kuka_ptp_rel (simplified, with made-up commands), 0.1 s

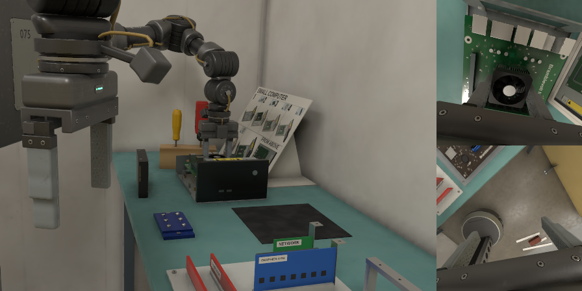R joints -24 132 17 115 -61 28 137, 425 -468 259, 0 0 -100, 0 -100 0, 110. L joints 107 59 -124 113 -69 1 76, 441 424 74, 0 -1 -100, 90 43 0, 56. Torso joints 731. Base. Camera 622 -879 411, -13 97 -21, 99 15 4

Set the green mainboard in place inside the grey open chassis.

R: PTP_REL {A1 0.05, A2 0.02, A3 0.04, A4 0.09, A5 -0.02, A6 0.00, A7 0.10}
L: PTP_REL {A1 -0.12, A2 0.07, A3 -0.01, A4 -0.07, A5 0.10, A6 -0.08, A7 -0.13}
L: GRIP(50.8)
